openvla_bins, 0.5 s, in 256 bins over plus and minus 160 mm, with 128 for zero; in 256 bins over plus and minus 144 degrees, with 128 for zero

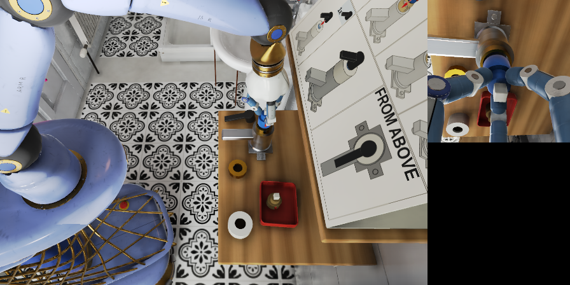R 126 -73 659, 14 50 86, 91 27 -31, 18, tips 0 -16 146, 14 8 146, -16 9 147. Camera 1486, -3 -50 -86

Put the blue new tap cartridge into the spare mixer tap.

129 133 136 129 128 127 6 128 128 128 128 128 128 128 128 128
